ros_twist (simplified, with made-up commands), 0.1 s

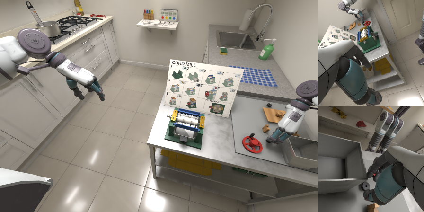R 523 -527 944, 0 0 -100, -78 62 0, 33, tips 21 32 153, 34 84 155, 9 85 154. L 472 384 1133, 1 0 -100, -9 100 0, 50, tips 21 -9 153, 21 -106 155, 9 -54 92. Base. Camera 105 12 1546, 66 11 -75, 16 -99 0

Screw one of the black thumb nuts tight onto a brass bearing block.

right_twist: {linear: {x: 0.001, y: -0.004, z: -0.009}, angular: {x: 0.00, y: 0.00, z: 0.00}}
right_gripper: {position: 0.033}
right_thumb: {thumb_x: 0.000, thumb_y: 0.000, thumb_z: 0.000}
right_index: {index_x: 0.000, index_y: 0.000, index_z: 0.000}
right_middle: {middle_x: 0.000, middle_y: 0.000, middle_z: 0.000}
left_twist: {linear: {x: 0.000, y: 0.000, z: 0.000}, angular: {x: 0.00, y: 0.00, z: 0.00}}
left_gripper: {position: 0.050}
left_thumb: {thumb_x: 0.000, thumb_y: 0.000, thumb_z: 0.000}
left_index: {index_x: 0.000, index_y: 0.000, index_z: 0.000}
left_middle: {middle_x: 0.000, middle_y: 0.000, middle_z: 0.000}
cmd_vel: {linear: {x: 0.000, y: 0.000}, angular: {z: 0.00}}
